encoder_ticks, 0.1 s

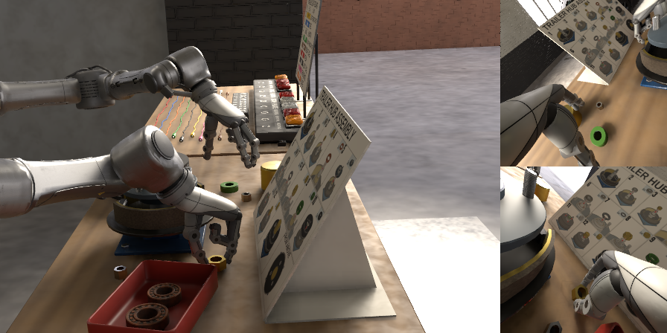R joints 81 58 -84 109 58 -52 59, 704 -135 18, 0 0 -100, 92 39 0, 14, tips 15 30 134, 16 71 135, 7 49 67, -11 47 60. L joints 61 63 -47 105 72 -67 24, 710 255 79, 0 0 -100, -87 50 0, 104, tips 9 10 133, 26 -111 135, 7 -111 136, -11 -43 71. Torso joints 541. Base. Camera 789 -1104 487, -2 95 -30, 100 1 -4
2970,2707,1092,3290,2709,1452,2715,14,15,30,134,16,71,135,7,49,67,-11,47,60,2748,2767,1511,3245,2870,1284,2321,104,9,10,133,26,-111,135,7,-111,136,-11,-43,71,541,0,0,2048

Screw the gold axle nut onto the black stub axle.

2985,2714,1098,3292,2736,1448,2695,0,15,44,130,18,57,131,7,48,68,-11,47,60,2747,2768,1511,3245,2870,1284,2321,104,9,10,133,26,-112,135,7,-112,136,-11,-43,71,541,0,0,2048
